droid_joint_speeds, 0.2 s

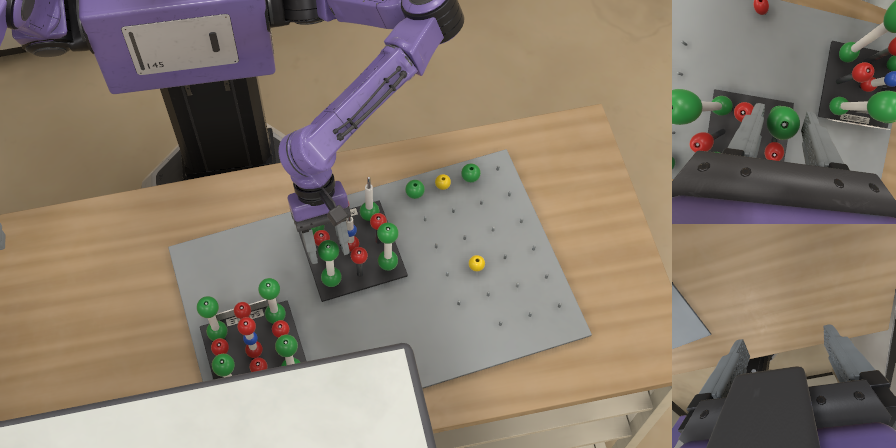R joints 156 -3 -23 77 42 -98 8, 528 -364 1089, 0 0 -100, 0 -100 0, 94. L joints 127 50 60 109 64 85 42, 558 222 956, 42 7 -91, 17 -99 0, 47. Torso joints 649. Base. Camera 1349 203 2542, -47 2 -88, 12 99 -4

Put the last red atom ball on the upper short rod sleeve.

[0.00, 0.00, 0.00, 0.00, 0.00, 0.00, 0.00, 0.00, 0.16, -0.04, 0.06, -0.13, 0.14, 0.18, -0.21, 0.50, 0.000, 0.000, 0.000, 0.00]
